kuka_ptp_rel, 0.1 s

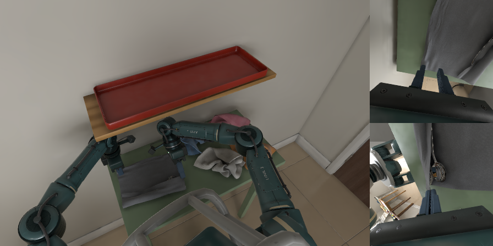R joints 96 21 -105 69 -53 106 -38, 440 -123 53, -60 0 -80, 79 -9 -60, 1. L joints 97 15 -101 60 100 -85 -46, 581 96 47, 0 0 -100, -100 0 0, 30. Torso joints 250. Base. Camera 53 44 836, 60 -29 -75, -44 -90 -1

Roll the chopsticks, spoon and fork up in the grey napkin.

R: PTP_REL {A1 -0.28, A2 -0.47, A3 0.22, A4 -1.83, A5 -0.18, A6 0.64, A7 -1.70}
R: GRIP(3.1)
L: PTP_REL {A1 -0.02, A2 -0.04, A3 0.00, A4 -0.07, A5 0.00, A6 -0.01, A7 -0.03}
